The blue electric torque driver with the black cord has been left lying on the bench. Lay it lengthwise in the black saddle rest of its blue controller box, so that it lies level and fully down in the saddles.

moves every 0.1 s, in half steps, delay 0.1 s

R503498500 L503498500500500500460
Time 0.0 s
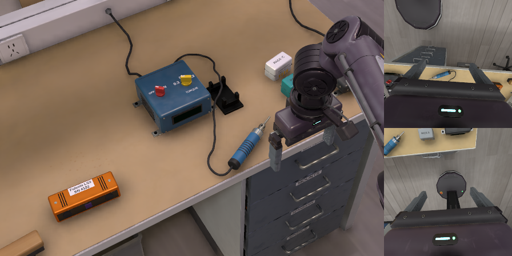C551 R608699455500600500588500548110e689612443 L540712401500600500412500452110e559632328

L503500500504502501460
L501502501511504503460
L501504504520506506500
L499506507527508507460
L499508510530510507467
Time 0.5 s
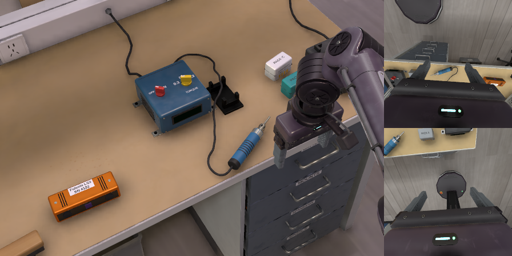C551 R608699455501600500588500548110e689612443 L540713402497599514410504456073e559640319

L499508513532512507500
R503500500 L499508516534512506500
L501510518533512504500
L498512521533514504500
L498514524533516504500
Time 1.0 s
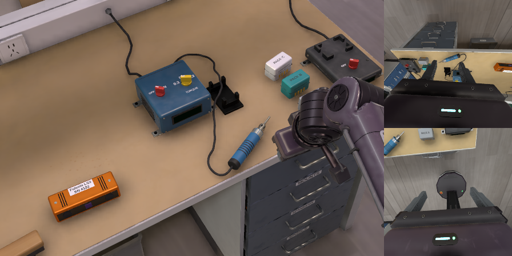C551 R608699455501600500588500548110e689612443 L538717408496589544405511470054e566655305

L496516530533516504500
L496520535533516502500
L493526544530518499500
L490532552527522499500
L487540564525524497500
